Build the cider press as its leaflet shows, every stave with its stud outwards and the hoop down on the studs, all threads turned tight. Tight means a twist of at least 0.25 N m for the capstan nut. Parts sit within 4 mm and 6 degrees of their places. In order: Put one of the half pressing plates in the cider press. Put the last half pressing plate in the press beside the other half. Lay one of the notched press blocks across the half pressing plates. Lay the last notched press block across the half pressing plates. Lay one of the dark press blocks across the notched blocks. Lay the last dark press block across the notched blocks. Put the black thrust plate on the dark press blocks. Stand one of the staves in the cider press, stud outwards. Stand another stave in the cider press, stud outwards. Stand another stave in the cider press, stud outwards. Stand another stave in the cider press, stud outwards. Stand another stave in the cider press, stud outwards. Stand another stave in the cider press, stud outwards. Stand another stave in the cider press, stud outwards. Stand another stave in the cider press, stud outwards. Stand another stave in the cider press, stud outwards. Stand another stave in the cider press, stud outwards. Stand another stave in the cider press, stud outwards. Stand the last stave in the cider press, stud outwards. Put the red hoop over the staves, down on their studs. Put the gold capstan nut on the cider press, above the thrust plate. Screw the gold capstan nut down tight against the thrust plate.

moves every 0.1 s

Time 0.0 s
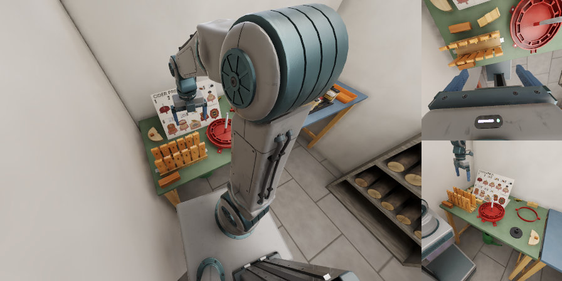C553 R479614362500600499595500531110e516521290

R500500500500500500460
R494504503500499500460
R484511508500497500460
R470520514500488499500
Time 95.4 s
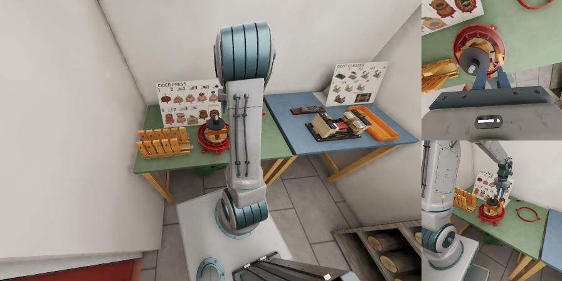C553 R520633397500600499599500488032e513531320

R444498491500536500500
R439508491500538500500
R439513491500539500500
R439516491500539501500
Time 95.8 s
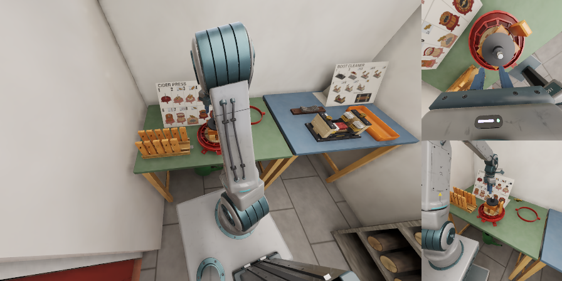C553 R500634394500600499584499446032e503532317

R440517492500539501500
R440519493500539501500
R441521495500538500500
R445523497500533500500
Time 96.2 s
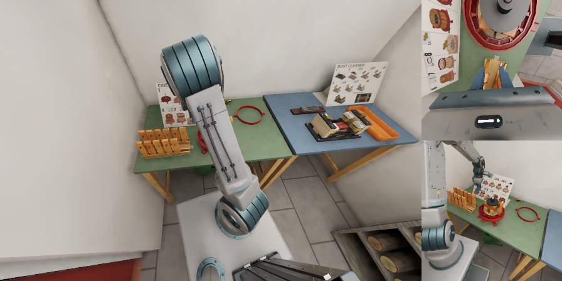C553 R476641391500600499543499410032e489537318

R452523499500527501500
R467522500500517501500
R481518501500508501500
R493511500
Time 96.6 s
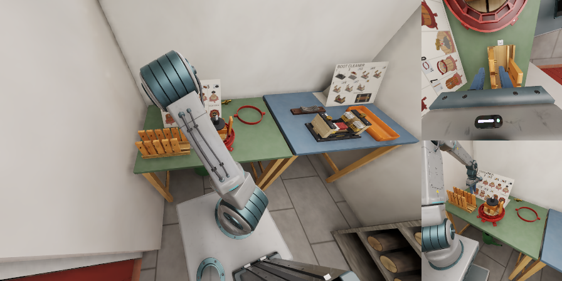C553 R458651390500600499511499401032e479544320

hold
hold
hold
R501507501500500499500
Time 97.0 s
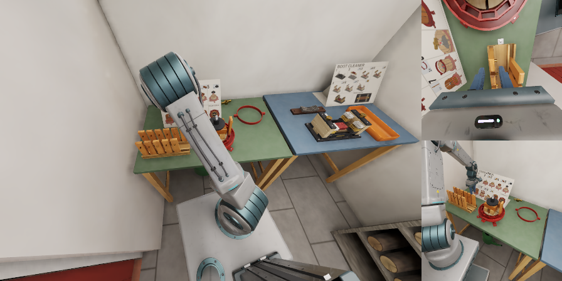C553 R458652390499600499511499401032e478544320

R503515500
R503518500501500499500
R502516500
R500514500
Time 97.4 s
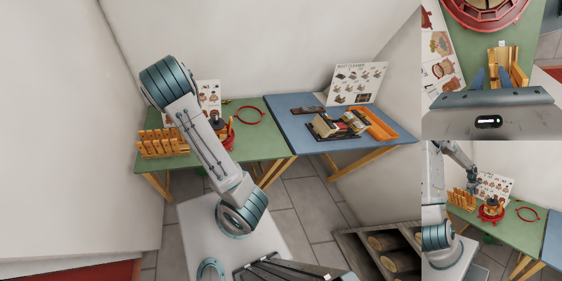C553 R458658390500600500511500401032e476546322

R500513500
R500510500
R500506499
R500503500
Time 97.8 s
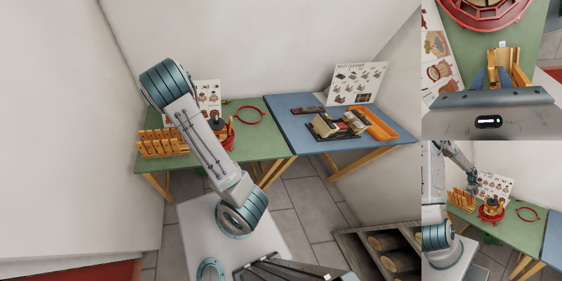C553 R458663390501600500511500401032e475548324

hold
hold
R500500500500500500468
hold
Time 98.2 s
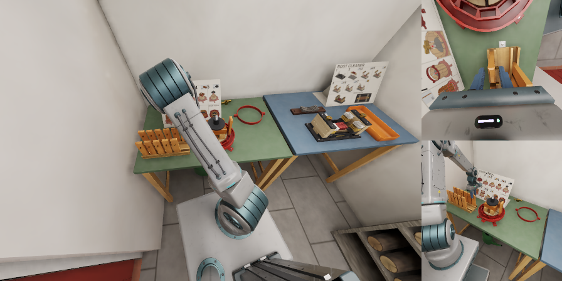C553 R458663390500600500511500401032e475548324

hold
hold
hold
hold
R500488500
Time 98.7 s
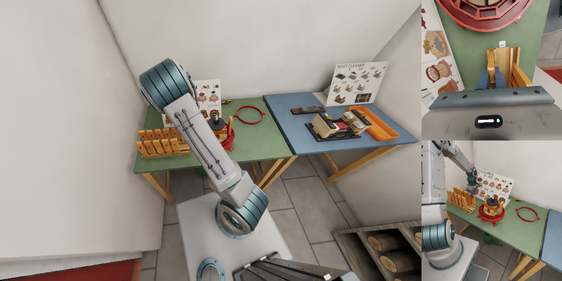C553 R458663390501600500511499401013e475548324

R502475499
R508462496500497500500
R517459492500492500500
R530462485500482500500
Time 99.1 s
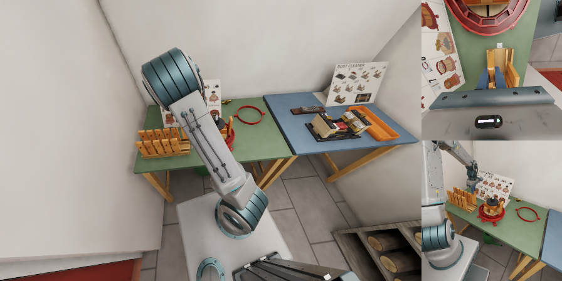C553 R463648388500600500519500402013e481541318

R543470479499473500500
R552479475499467500500
R556487474499465500500
R558492473500464500500
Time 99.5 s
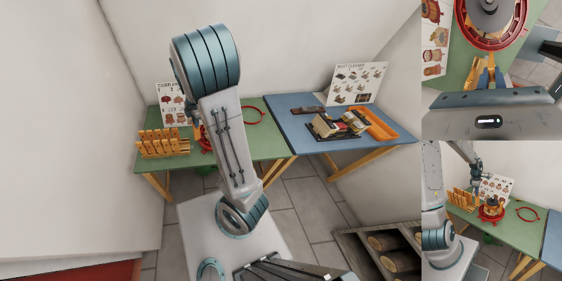C553 R483640378500600500561500421013e497530310

R559495473500464500500
R559497475500466499500
R560498479499469499500
R559498487499479499500
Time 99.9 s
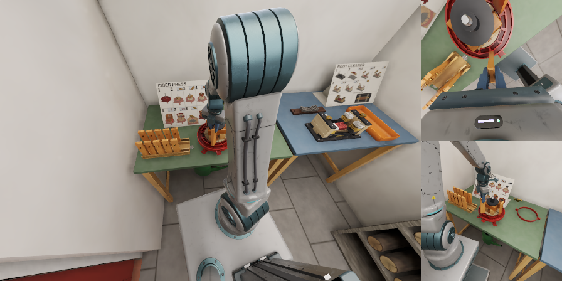C553 R507639368499600500590500456013e512524301

R557498497499490500500
R546498514
R533500530
R521502542500500499500
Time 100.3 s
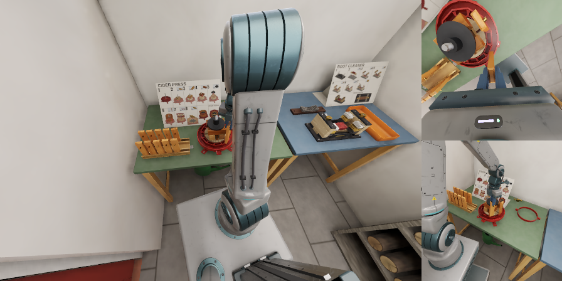C553 R524638375499600499592500460013e516525305

R515504544e488515538
R509508533
R505512518
R502509507
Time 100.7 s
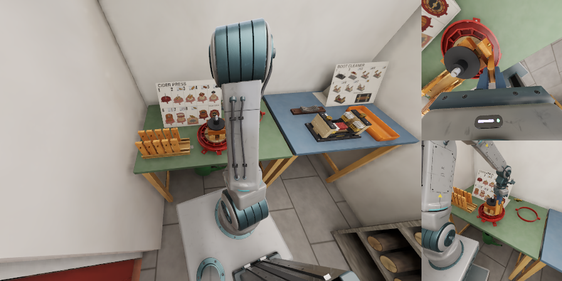C553 R528642387499600499592500460013e513530318

hold
R499500500
hold
hold
R500500500
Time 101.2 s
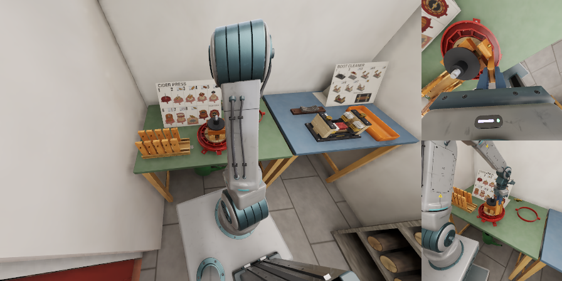C553 R528643387499600499592500460013e512531319

R500504500
R499510500501500499500
R499515500
R499517500
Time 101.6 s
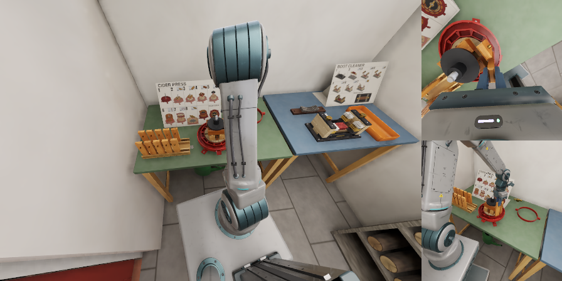C553 R528647387500600500592500460013e512532320

R500517500
R501515500
R500510500
hold
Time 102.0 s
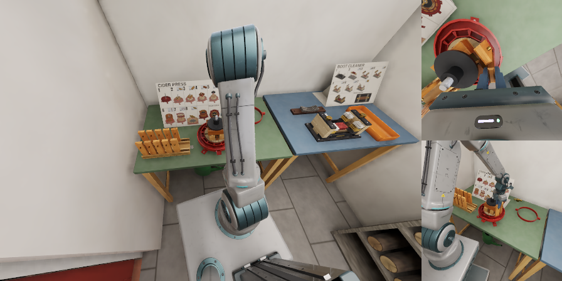C553 R528652387500600500592500460013e511534324

hold
R500502500500500500512
hold
hold
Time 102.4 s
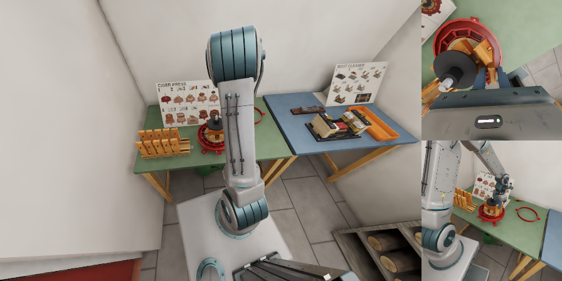C553 R528652387500600500592499460025e511534324

hold
hold
hold
R500488500
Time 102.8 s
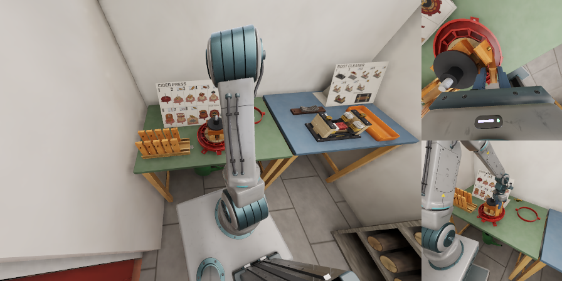C553 R528652387500600500592500460025e511534324

R499476500
R493468498
R483470495500501501500
R466479492500504501500
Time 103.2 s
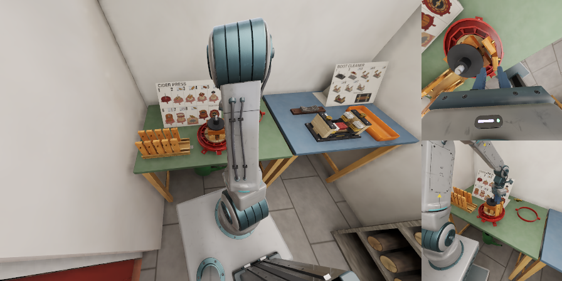C553 R523640386500600500591500459025e512530317

R451490489500509500507
R442501487500519500500
R439508486499528500500
R440512486499532500500
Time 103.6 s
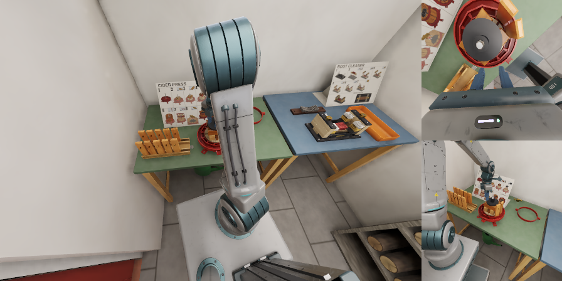C553 R503640382500600500579500439032e505529311

R439513487500533501500
R439513486500533501500
R440513485500533501500
R440513486500533501500
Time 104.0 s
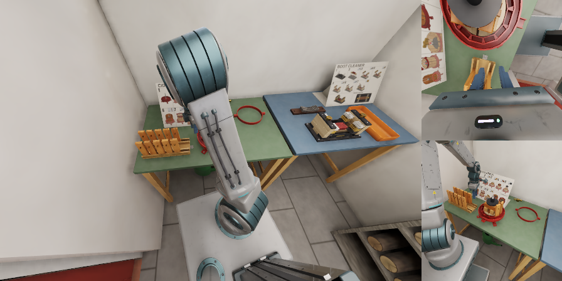C553 R475646375500600500538499407032e493531309

R440513486500531501500
R443512487500522501500e465514492
R449511488500512500500
R461508490500505500500
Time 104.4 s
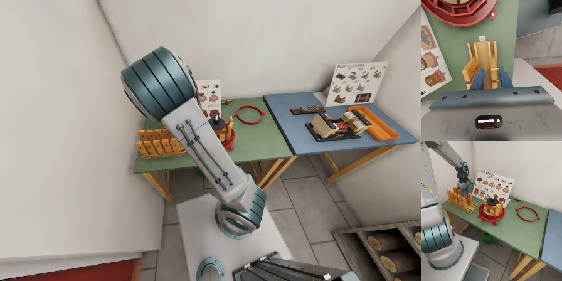C553 R453651370500600499512499401032e479537306

R474505493
R487502497
R495501499
hold
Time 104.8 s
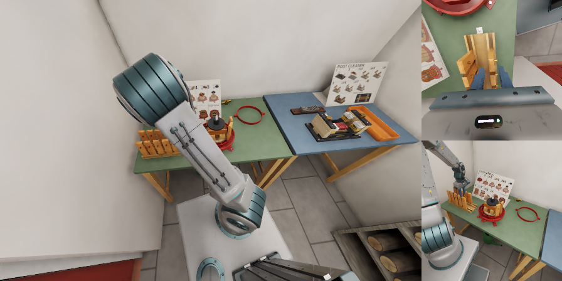C553 R448652369500600499511499401032e475539305

hold
hold
hold
R502507500
R503514500
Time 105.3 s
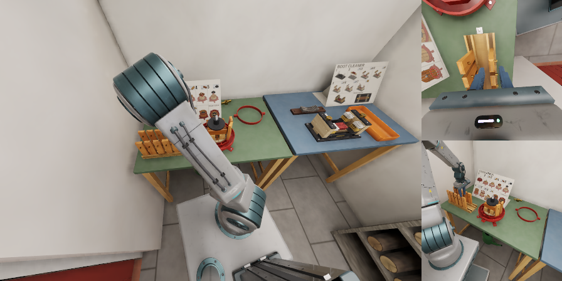C553 R448652369500600499511499401032e475539306

R502518500
R500516501
R500514500
R501512500
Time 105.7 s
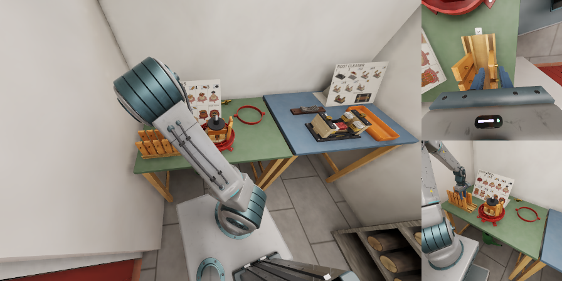C553 R449660369500600499511499401032e472542308

R501509500
R500507500
R500504500
hold
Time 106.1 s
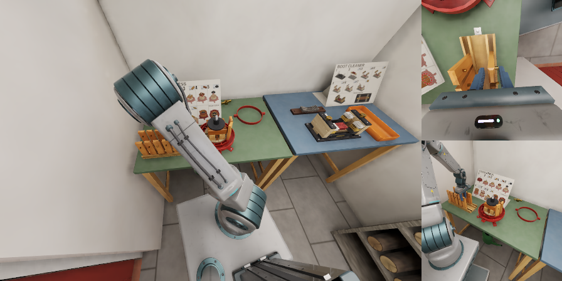C553 R449663369500600499511499401032e471543309

hold
R500500500500500500468
hold
hold
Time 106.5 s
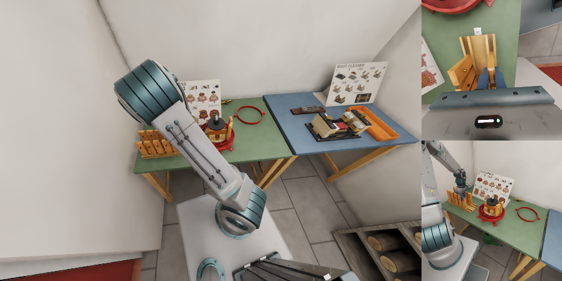C553 R449663369500600499511499401013e471543310

hold
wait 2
R500486500
R502471501500499500500
R510454504500493500500
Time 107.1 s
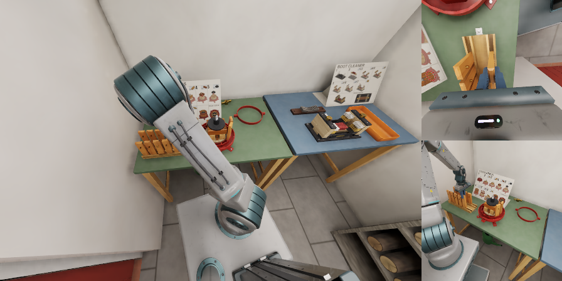C553 R450656369500600499512499401013e474541308

R521446509500485500500
R532444515500474500500
R540447519500465500500
R545453522500460499500
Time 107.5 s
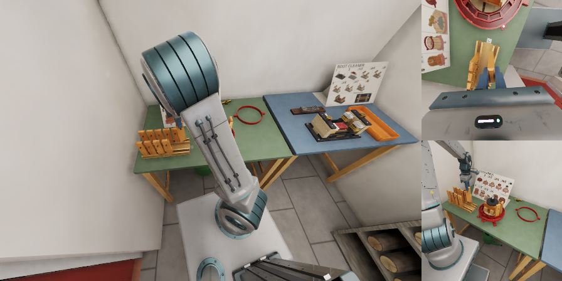C553 R463633375500600500550500413013e488531304

R548457524500459499500
R550460525500459499500
R551461526500459500500
R551462527500458500500
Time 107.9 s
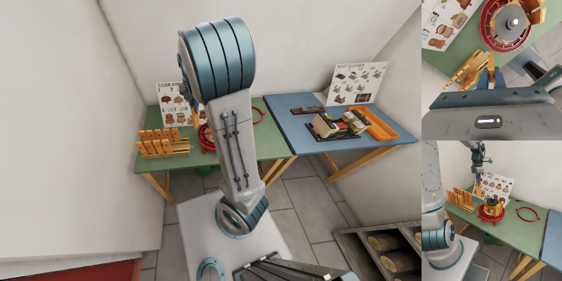C553 R483617386500600500589500455013e502527305

R551463528500458500500
R552465528500458499500
R553469529500458499500
R553480529500460499500
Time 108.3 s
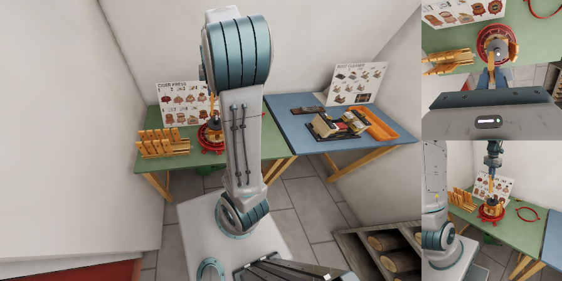C553 R504603397500600499599500512013e509527310

R551494529500462500500
R546516525500466500500
R538535521500470500500
R527552515501480499500e502513525
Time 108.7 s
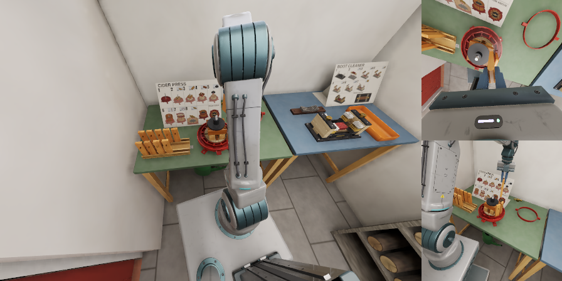C553 R522612407499600499584501555013e513531321

R517561511501489499500e498514524
R509564505e496515523
R504560503
R501547501
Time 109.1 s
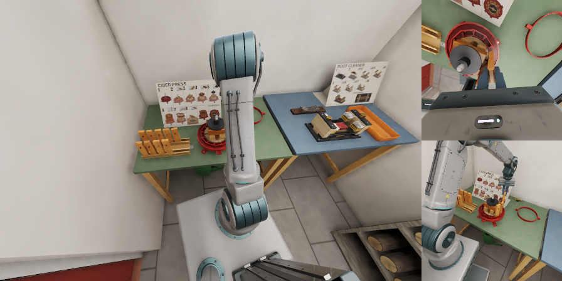C553 R526636409500600499581501559013e513537330

R499532500
R500516499
hold
hold
R500499500500499500500
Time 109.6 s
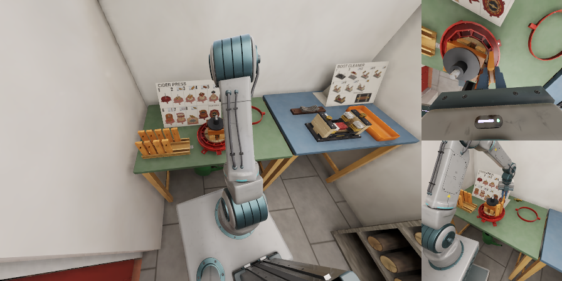C553 R526643409500600499581500559013e512540334

hold
hold
R499507499
R499513499
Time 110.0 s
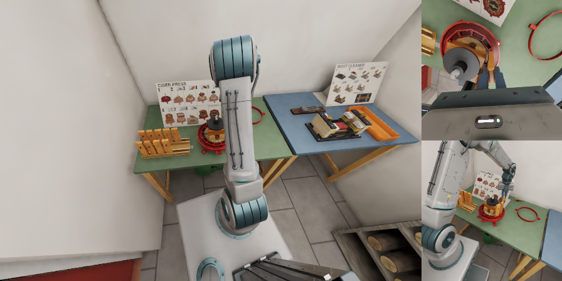C553 R525643409500600500580500560013e512540334

R499518499
R499517500500501501500
R500516500
R500513500
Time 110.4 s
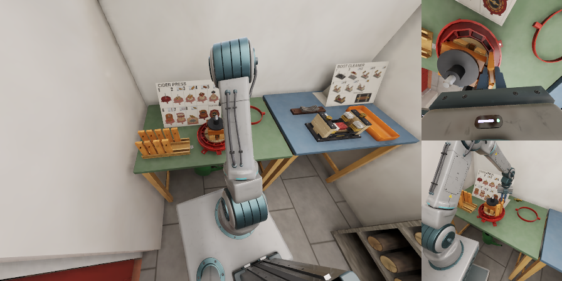C553 R525650408499600499581501559013e512542337

R500507500
hold
hold
R500502500500500500512
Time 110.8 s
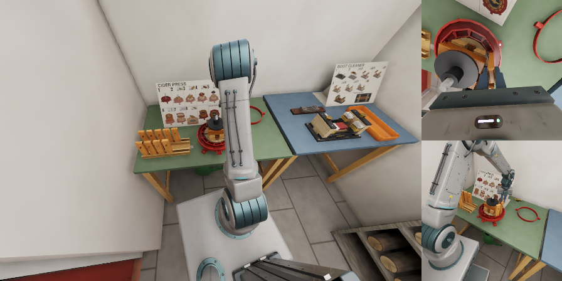C553 R525652409499600499581501559013e512543338

hold
R500501500
hold
hold
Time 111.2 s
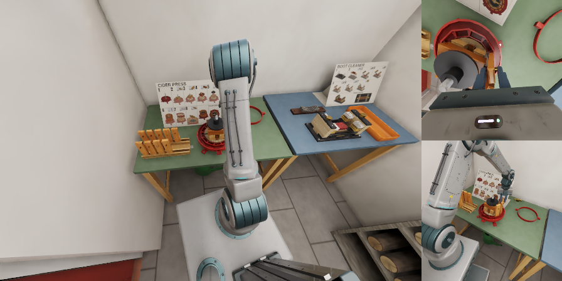C553 R525652409499600499581501559025e512543338

hold
hold
hold
hold
R500487500
